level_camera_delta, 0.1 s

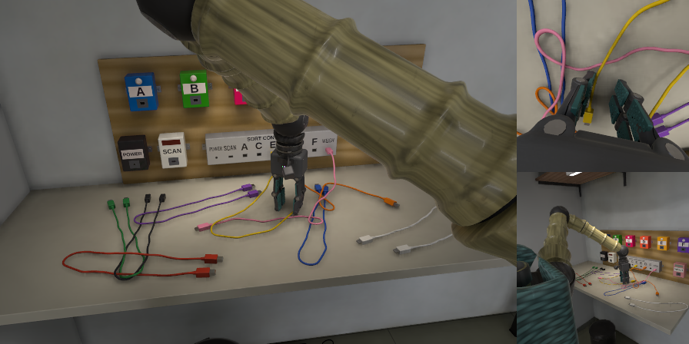R 67 503 837, 1 100 2, -92 0 38, 36. Base. Camera 527, -1 44 90, 100 3 0

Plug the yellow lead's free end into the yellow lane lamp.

R506503514503500499500 B500500500
